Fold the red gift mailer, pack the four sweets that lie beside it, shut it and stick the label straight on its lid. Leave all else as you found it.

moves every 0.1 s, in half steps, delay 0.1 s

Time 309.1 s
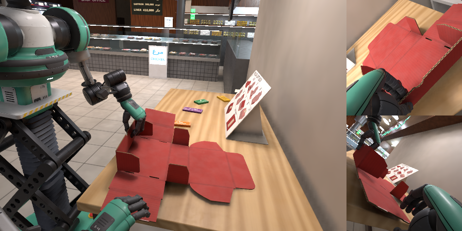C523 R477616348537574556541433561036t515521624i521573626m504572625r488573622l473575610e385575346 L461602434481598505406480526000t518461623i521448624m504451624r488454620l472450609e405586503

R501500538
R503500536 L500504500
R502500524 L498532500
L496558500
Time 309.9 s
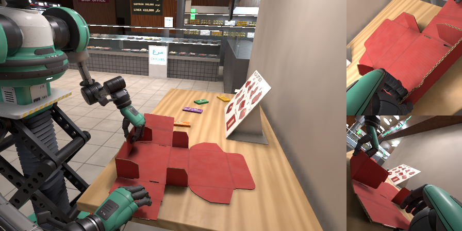C523 R477615356537574556541433562037t515521624i521573626m504572625r488573622l473575610e381578350 L460612434481598505406480527000t518461623i521448624m504451624r488454620l472450609e401586505

R502424532500484500500e496492486 L498520500
R505426540
R505434548498500502500t501502500
R507440556
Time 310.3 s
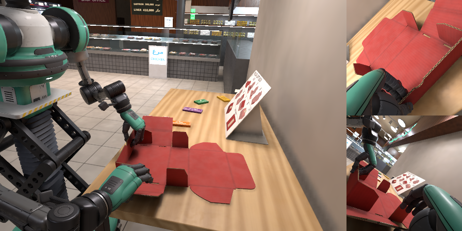C523 R477601363531574559535433566038t514520624i521573626m504572625r488573622l473575610e380576348 L460615434482598505405481527000t518462623i521449624m504451623r488454620l472450609e400586506

R507446564498500502500t501503500
R507452568496500502500
R507462574494500502500
R509470568494500504500t501502500
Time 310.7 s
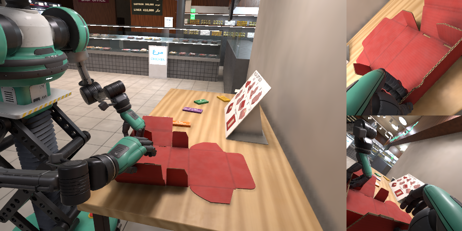C523 R478590376530577556536436568037t515521624i521573626m504572625r488573622l473575610e377578349 L460615434482598505405481527000t518462623i521449624m504451623r488454620l472450609e400586506

R504472516494500504500
R503468464490498504500i500497500m500498500r500497500l500499500
R513462460478494506500t500505499i500496499m500499500r500493500l500493500
R530464488462486511500t500508499i500496499m500499500
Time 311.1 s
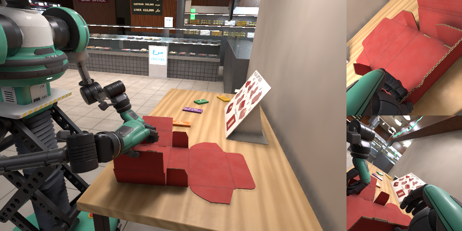C523 R478583380528581552537441572035t515521625i521572626m504572625r488573622l473575610e379577347 L460615434482598504405481527000t518462623i521449624m504451623r488454620l472450609e400586506

R550488511452478509500t500509498i500496499m500498499r500501500l500499500
R566516523450470505500t500507499i500496500r500503500
R572532529450466501500t500495501i500502501m500499501
R570536529450466499500m500500501
